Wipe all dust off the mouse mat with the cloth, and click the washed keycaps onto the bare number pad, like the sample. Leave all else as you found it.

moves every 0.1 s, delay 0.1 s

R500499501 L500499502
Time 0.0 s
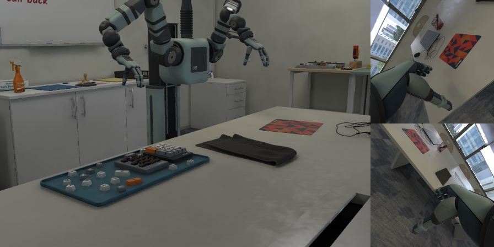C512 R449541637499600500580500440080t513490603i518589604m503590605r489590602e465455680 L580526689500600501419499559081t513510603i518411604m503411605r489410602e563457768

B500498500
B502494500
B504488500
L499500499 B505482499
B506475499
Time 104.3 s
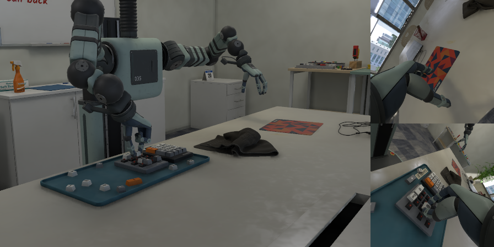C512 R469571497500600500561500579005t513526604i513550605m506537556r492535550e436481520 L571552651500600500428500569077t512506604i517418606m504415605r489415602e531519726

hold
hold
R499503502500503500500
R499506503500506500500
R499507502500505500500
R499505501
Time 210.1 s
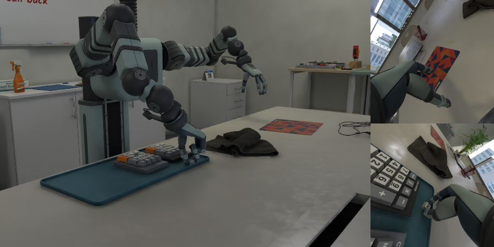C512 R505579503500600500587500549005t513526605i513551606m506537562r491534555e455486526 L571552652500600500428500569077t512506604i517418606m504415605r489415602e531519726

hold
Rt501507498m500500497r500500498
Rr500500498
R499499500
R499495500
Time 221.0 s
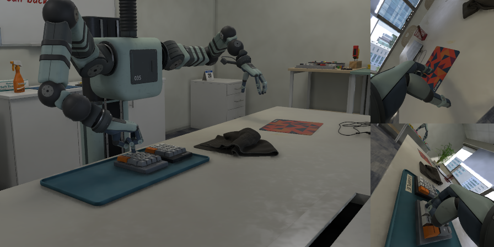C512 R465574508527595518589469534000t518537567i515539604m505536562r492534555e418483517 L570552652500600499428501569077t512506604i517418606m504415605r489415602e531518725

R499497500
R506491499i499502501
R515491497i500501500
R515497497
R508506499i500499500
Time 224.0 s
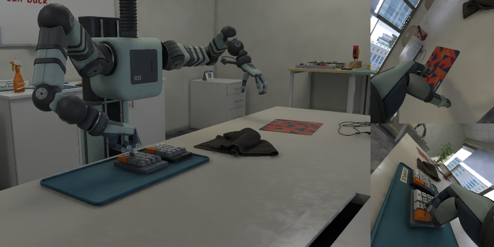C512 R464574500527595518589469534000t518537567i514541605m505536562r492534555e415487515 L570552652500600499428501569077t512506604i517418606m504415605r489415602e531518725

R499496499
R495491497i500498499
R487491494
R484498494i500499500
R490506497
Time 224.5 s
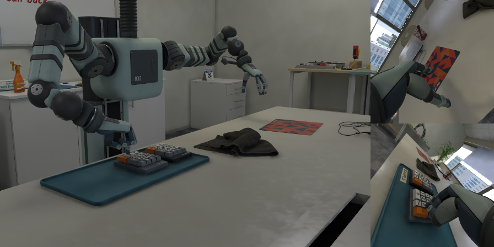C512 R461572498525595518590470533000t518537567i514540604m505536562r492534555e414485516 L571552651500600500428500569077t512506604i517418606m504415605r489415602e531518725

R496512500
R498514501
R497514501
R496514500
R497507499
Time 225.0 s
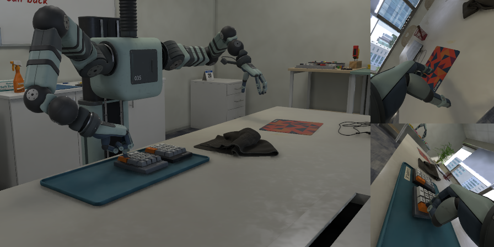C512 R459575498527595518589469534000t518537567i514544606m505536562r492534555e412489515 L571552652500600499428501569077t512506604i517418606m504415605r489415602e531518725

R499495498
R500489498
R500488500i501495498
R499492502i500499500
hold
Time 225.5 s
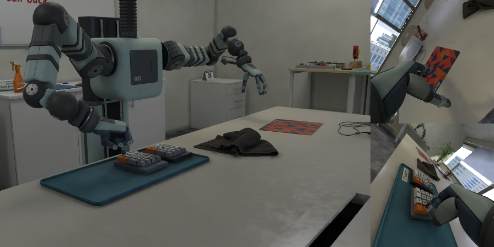C512 R459571497525595518589470533000t518537567i515539604m505536562r492534555e412486516 L571552651500600500428500569077t512506604i517418606m504415605r489415602e531518725

R500498501
hold
hold
hold
R508499500
R516499499
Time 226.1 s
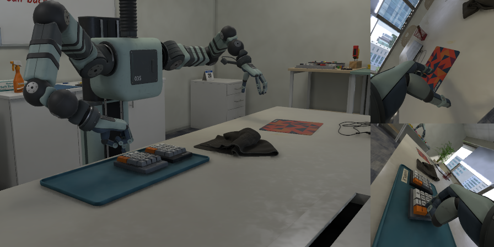C512 R459571497525595518589470533000t518537567i514540605m505536562r492534555e412485517 L571552651500600500428500569077t512506604i517418606m504415605r489415602e531518725

R520501498
R518504498
R510508500
R502511501
R498513501
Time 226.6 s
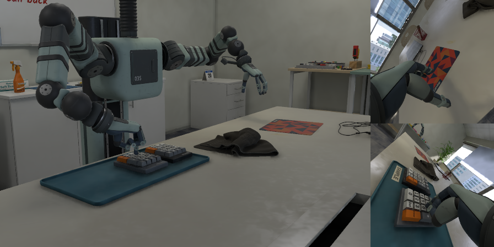C512 R468572496525595518589470533000t518537567i514540605m505536562r492534555e417487516 L571552651500600500428500569077t512506604i517418606m504415605r489415602e531518725

R497514501
R496513500
R496511500
R498502500
R501492501
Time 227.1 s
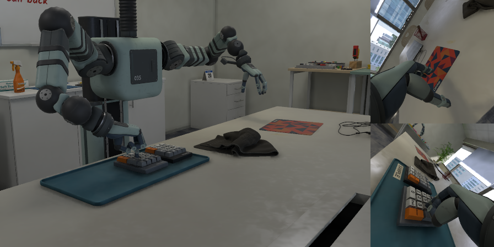C512 R468574497527595518589469534000t518537567i514541605m505536562r492534555e416489514 L570552652500600499428500569077t512506604i517418606m504415605r489415602e531518725

R506490507
R509493514
R506502512
R501509505
R498513501
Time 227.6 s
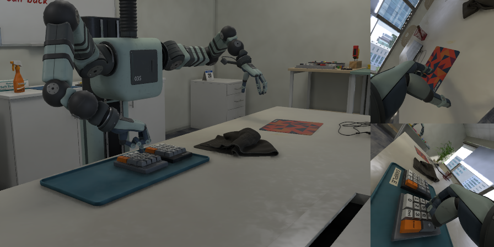C512 R471572500525595518589470533000t518537567i514540605m505536562r492534555e419485516 L571552652500600500428500569077t512506604i517418606m504415605r489415602e531518725

R497514500
R496514500
R496511499
R498502499
R501492500
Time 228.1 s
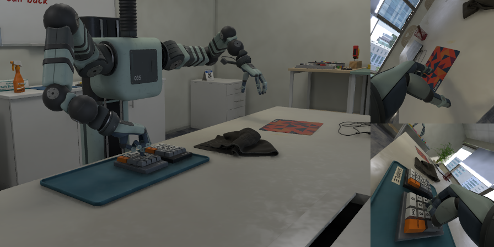C512 R471574501527595518589469534000t518537567i514542605m505536562r492534555e419487515 L570552652500600499428500569077t512506604i517418606m504415605r489415602e531518725

R506490507
R509493514
R506502512
R502509505
R498513501
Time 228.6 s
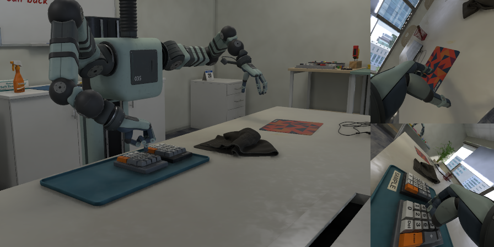C512 R474572504525595518589470533000t518537567i514540605m505536562r492534555e422483517 L571552652500600500428500569077t512506604i517418606m504415605r489415602e531518725

R497513499
R496513499
R496511499
R498502499
R501492498
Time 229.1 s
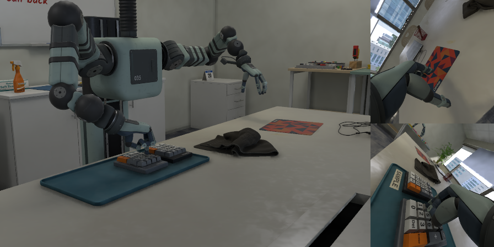C512 R474574504527595518589469534000t518537567i514542605m505536562r492534555e422485516 L570552652500600499428501569077t512506604i517418606m504415605r489415602e531518725

R508490494i501497499
R512493491
R508502493i499500500
R502509497i500501500
R498513500i500501500
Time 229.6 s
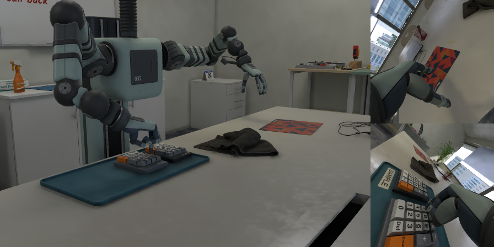C512 R477572501525595518589470533000t518537567i515540604m505536562r492534555e423485516 L571552651500600500428500569077t512506604i517418606m504415605r489415602e531518725

R497514501
R496513501i500498500
R496511500i500498500
R498502499
R498492497i500498499
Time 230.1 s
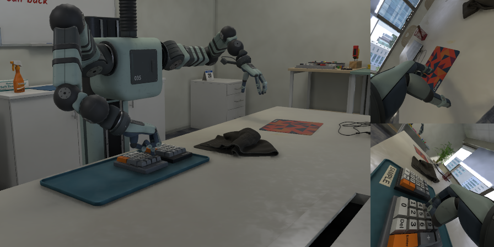C512 R477574501527595518589469534000t518537567i514543605m505536562r492534555e423488515 L570552652500600499428500569077t512506604i517418606m504415605r489415602e531518725

R495490492i500497499
R489493489
R490502492i500501500
R496509497
R498513500
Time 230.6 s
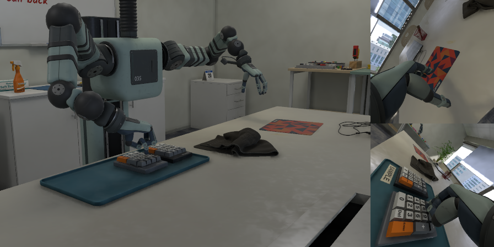C512 R474573497525595518589470533000t518537567i515539604m505536562r492534555e421487515 L570552651500600500428500569077t512506604i517418606m504415605r489415602e531518725

R498513501
R496513501i499502501
R497511500i499503501
R498502500i500501500
R499493498i500503501
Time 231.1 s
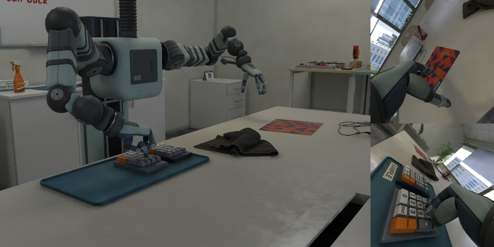C512 R474574497527595518589469534000t518537567i515539604m505536562r492534555e421489514 L570552652500600499428500569077t512506604i517418606m504415605r489415602e531518725

R495490493
R490493488i499502501
R490502491
R495509497
R498513500
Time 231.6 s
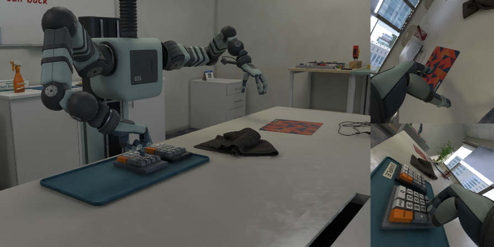C512 R472572494525595518589470533000t518537567i514540605m505536562r492534555e418490515 L570552651500600500428500569077t512506604i517418606m504415605r489415602e531518726

R498514501
R497513501i500499500
R497511500
R499502500
R500492500
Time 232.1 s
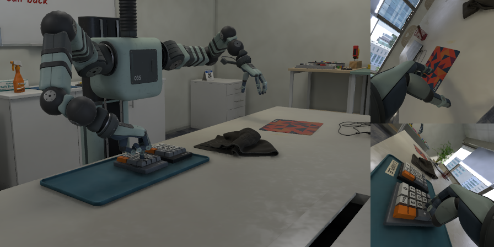C512 R471574494527595518589469534000t518537567i514541605m505536562r492534555e418492514 L570552652500600499428500569077t512506604i517418606m504415605r489415602e531518725

R500488500
R500489501
R499494502
hold
hold
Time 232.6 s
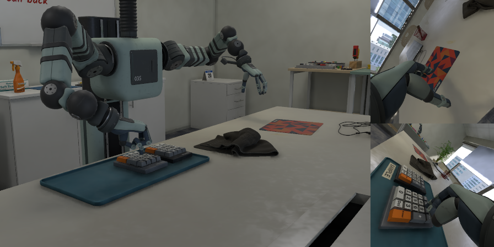C512 R472571493525595518589470533000t518537567i515539604m505536562r492534555e418488515 L570552651500600500428500569077t512506604i517418606m504415605r489415602e531518725

hold
hold
R490501496
R482504492
R485509494
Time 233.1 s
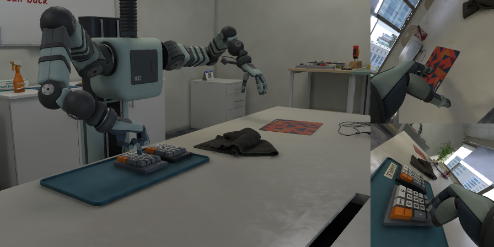C512 R469571492525595518590470533000t518537567i515539604m505536562r492534555e417489515 L571552651500600500428500569077t512506604i517418606m504415605r489415602e531518726

R493512499
R498513501
R497514501
R496514501i500501500
R497512500i500502501
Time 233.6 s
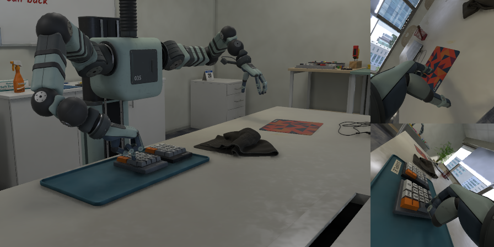C512 R467574491527595518589469534000t518537567i515540604m505536562r492534555e415493513 L570552652500600499428501569077t512506604i517418606m504415605r489415602e531518725

R499503500i500501500
R500493499501500502500
R506490496i500502501
R510490493i499502501
R512496491
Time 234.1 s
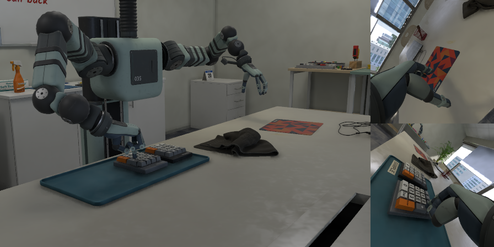C512 R468572490525595519589470534000t518537567i515540604m505536562r492534555e415492514 L571552651500600500428500569077t512506604i517418606m504415605r489415602e531518725

R512501491i499500500
R507506494i500499500
R501510499
R497513501
R496514501
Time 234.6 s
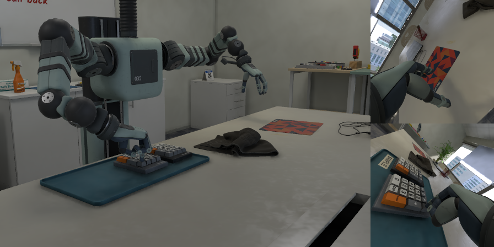C512 R472574487525595519589470534000t518537567i514540605m505536562r492534555e416496512 L571552651500600500428500569077t512506604i517418606m504415605r489415602e531518725

R496514501
R497512501
R499503501
R501493502
R506491508i500498499
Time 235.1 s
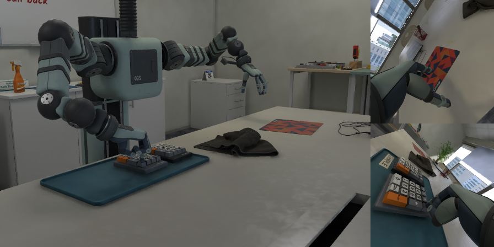C512 R472574487525595519589470534000t518537567i514541605m505536562r492534555e416498512 L571552651500600500428500569077t512506604i517418606m504415605r489415602e531518725

R509493514
R506501512
R502508505
R498514501i500499500
R497514500
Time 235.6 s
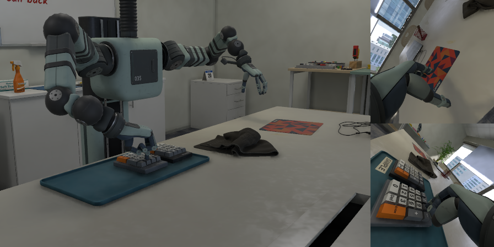C512 R476574491525595518589470534000t518537567i515540604m505536562r492534555e419493513 L571552652500600500428500569077t512506604i517418606m504415605r489415602e531518726

R496514500i500499500
R497512500i500499500
R498503499
R500493500i500501500
R505491507
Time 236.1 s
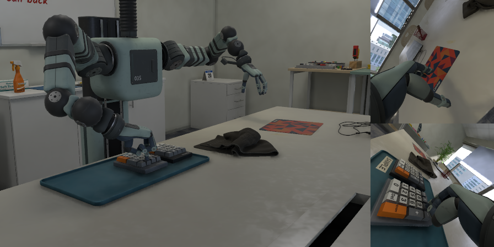C512 R475574491525595519589470534000t518537567i514540605m505536562r492534555e419494513 L571552652500600500428500569077t512506604i517418606m504415605r489415602e531518725

R509493514i500501500
R506501512
R502508505i500501500
R498514501i500501500
R497514500
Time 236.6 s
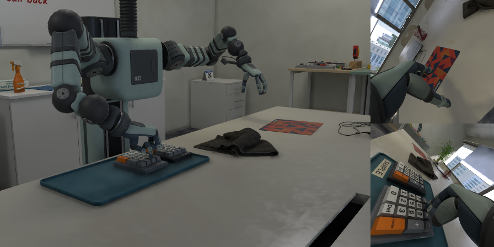C512 R478574494525595518589470534000t518537567i515538604m505536562r492534555e422491514 L571552652500600500428500569077t512506604i517418606m504415605r489415602e531518726

R496515500i499503501
R496512500
R497502499i500501500
R500492499
R505490506
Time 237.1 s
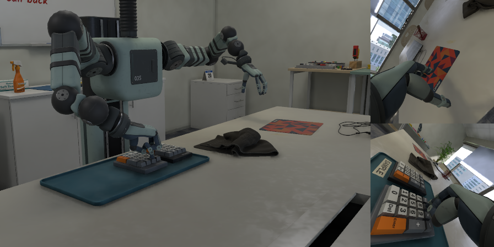C512 R478574495525595518589470534000t518537567i515540604m505536562r492534555e422492514 L571552652500600500428500569077t512506604i517418606m504415605r489415602e531518725

R509493514i500501500
R506502512i500501500
R502509505i500501500
R498513500i500501500
R497514500i499500500
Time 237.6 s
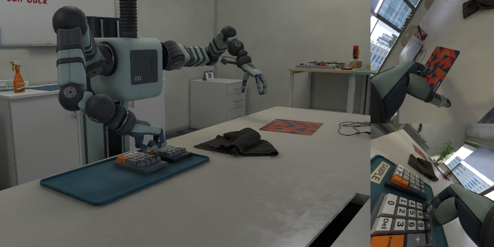C512 R481574498525595518589469534000t518537567i515537604m505536562r492534555e425489515 L571552652500600500428500569077t512506604i517418606m504415605r489415602e531518726

R496515500
R497512499i500501500
R498503499i499502501
R499493499
R500489499
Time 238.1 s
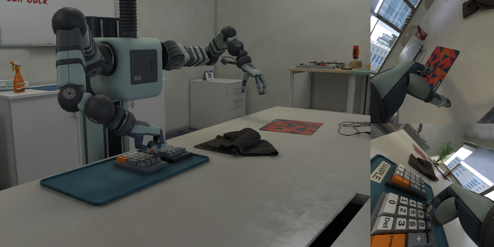C512 R481574498525595518589470534000t518537567i515539604m505536562r492534555e425489515 L571552652500600500428500569077t512506604i517418606m504415605r489415602e531518725

R500489500
R499493501i500501500
R499497501
hold
hold
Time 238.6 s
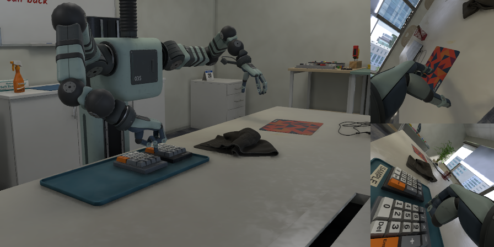C512 R481571498525595518589470534000t518537567i515539604m505536562r492534555e424486516 L571552651500600500428500569077t512506604i517418606m504415605r489415602e531518726

Ri500501500
hold
Ri500501500
Ri500501500
R499498501i499503501
R497488500
R492477500i500501501
R478472498i500501500
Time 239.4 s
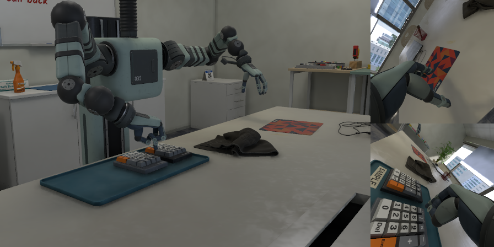C512 R481568498525595518589470534000t518537567i515539604m505536562r492534555e424485516 L571552651500600500428500569077t512506604i517418606m504415605r489415602e531518726

R466473497i500501500
R463481496e473490506
R469490497
R482496498
hold
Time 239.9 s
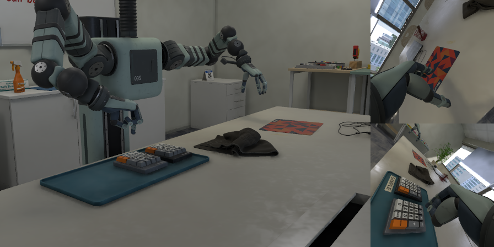C512 R465558496525595518589470533000t518537567i515540604m505536562r492534555e413478520 L570552651500600500428500569077t512506604i517418606m504415605r489415602e531518726

hold
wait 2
Ri500498500
Rt500500507i499506502m500500504r500499501
Rt498493525i499522504m499502518r500499512
Rt496472536i500536503m498520536r499507532
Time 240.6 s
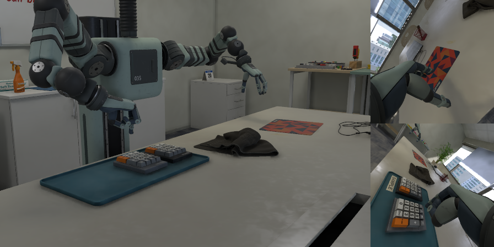C512 R465558496525595518589470533000t518537569i514541605m505536563r492534555e412478520 L570552651500600500428500569077t512506604i517418606m504415605r489415602e531518726

Rt495457528i503541498m498546537r498537545
Rt497460513i504530496m499546524r498552535
Rt498474501m500532509r499545515
Rm500517500r500526500
Rr500512498
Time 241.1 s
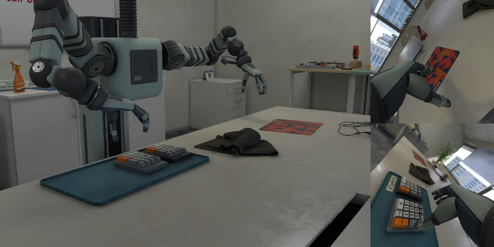C512 R465558496525595518589470533078t513494604i517587605m503582606r489578604e412478520 L570552651500600500428500569077t512506604i517418606m504415605r489415602e531518726

hold
hold
hold
hold
hold
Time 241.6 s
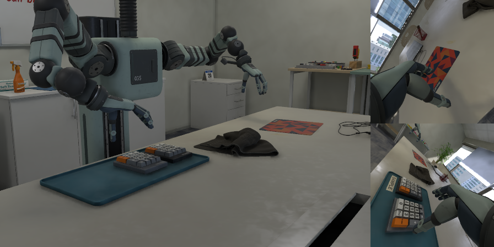C512 R465558496525595518589470533080t512490603i517589604m503590605r489590602e412478520 L571552651500600500428500569077t512506604i517418606m504415605r489415602e531518726

hold
hold
hold
hold
hold
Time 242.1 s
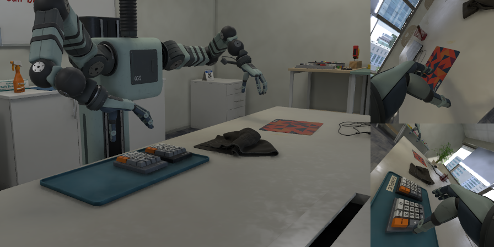C512 R465558496525595518589470533080t512490603i517589604m503590605r489590602e412478520 L571552651500600500428500569077t512506604i517418606m504415605r489415602e531518726

done
